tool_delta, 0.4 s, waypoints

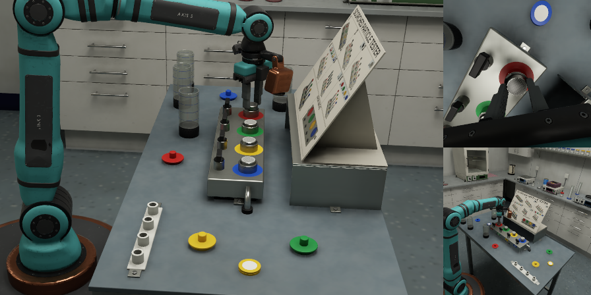R 100 653 1627, 0 100 0, 72 0 69, 34. Base. Camera 753, 1 44 90, 100 -2 0

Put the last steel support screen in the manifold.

R501499508500500499490 B500500500
